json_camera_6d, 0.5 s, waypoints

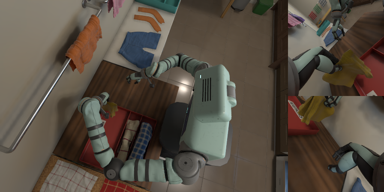R -74 -88 1036, -26 35 90, -96 -15 -21, 25, tips 13 20 104, 18 58 106, 3 58 106. L -209 34 895, -8 37 92, -31 87 -38, 0, tips 12 -31 105, 17 -43 105, 4 -43 106. Base. Camera 1024, 8 -37 -92
{"right": {"position": [-0.074, -0.088, 1.036], "rotation": [-0.063, 0.924, -0.377, -0.965, -0.153, -0.215], "gripper": 0.025, "thumb": [0.013, 0.020, 0.104], "index": [0.018, 0.058, 0.106], "middle": [0.003, 0.058, 0.106]}, "left": {"position": [-0.209, 0.034, 0.895], "rotation": [0.946, 0.321, -0.046, -0.314, 0.871, -0.378], "gripper": 0.000, "thumb": [0.012, -0.031, 0.105], "index": [0.017, -0.043, 0.105], "middle": [0.004, -0.043, 0.106]}, "base": [0.000, 0.000, 0.000]}

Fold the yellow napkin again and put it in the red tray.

{"right": {"position": [-0.073, -0.088, 1.036], "rotation": [-0.062, 0.924, -0.376, -0.964, -0.153, -0.216], "gripper": 0.026, "thumb": [0.013, 0.020, 0.104], "index": [0.018, 0.058, 0.105], "middle": [0.003, 0.058, 0.106]}, "left": {"position": [-0.208, 0.034, 0.895], "rotation": [0.946, 0.322, -0.044, -0.313, 0.867, -0.389], "gripper": 0.000, "thumb": [0.018, -0.069, 0.081], "index": [0.016, -0.019, 0.091], "middle": [0.004, -0.029, 0.097]}, "base": [0.000, 0.000, 0.000]}
